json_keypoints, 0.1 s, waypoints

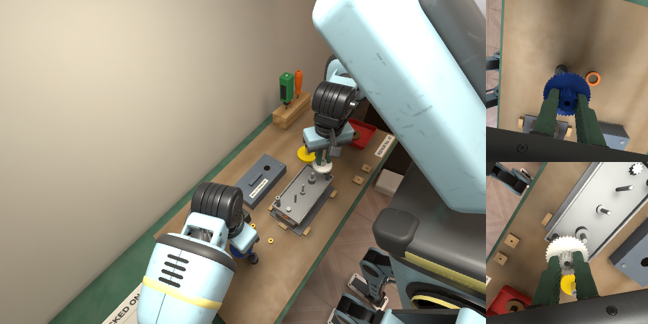R 366 -72 177, -1 0 -100, 64 77 -1, 17. L 402 256 170, 1 0 -100, 100 -1 1, 21. Base. Camera 210 320 706, 51 -37 -78, -74 -65 -17
{"right": {"points": [367.0, -71.6, 297.0, 354.0, -86.0, 177.2, 377.8, -57.7, 176.9]}, "left": {"points": [401.3, 255.6, 289.7, 422.5, 255.8, 169.8, 381.3, 256.1, 169.6]}, "base": [0.0, 0.0, 0.000]}

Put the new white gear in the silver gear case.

{"right": {"points": [371.4, -41.8, 297.9, 364.1, -48.6, 177.8, 377.0, -33.1, 177.9]}, "left": {"points": [401.8, 256.1, 289.9, 412.0, 256.1, 169.9, 392.0, 256.1, 169.9]}, "base": [0.3, 0.3, -0.001]}
